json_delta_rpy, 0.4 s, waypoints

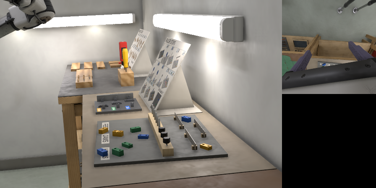R 300 -411 277, 0 0 -100, 0 100 0, 110. Base. Camera 258 -1549 404, 41 89 -21, 90 -43 -5

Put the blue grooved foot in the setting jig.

{"arm": {"position": {"x": 0.2, "y": -0.9, "z": -0.6}, "rotation": {"roll": 0.1, "pitch": 0.1, "yaw": 0.0}}, "base": {"forward": 89.1, "left": -67.9, "turn_left": -8.9}}
